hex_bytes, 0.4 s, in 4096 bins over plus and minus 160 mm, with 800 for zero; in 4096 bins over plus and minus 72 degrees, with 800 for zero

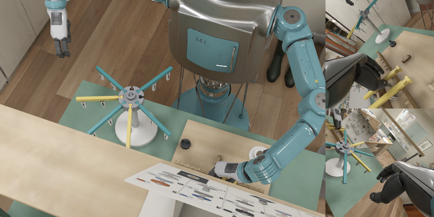R -345 1067 870, 0 100 0, -4 0 -100, 44, tips 15 17 124, 22 76 125, 4 76 125. L 171 1307 489, -2 100 -4, 94 0 -35, 19, tips 15 -30 125, 21 -64 126, 4 -64 125. Base. Camera 1400, -2 86 51, 100 2 0

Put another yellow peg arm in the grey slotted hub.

8008008008008008008BC8008008008008008008008008008078048C77F37F2801CD3800800800800800800800800800800800800
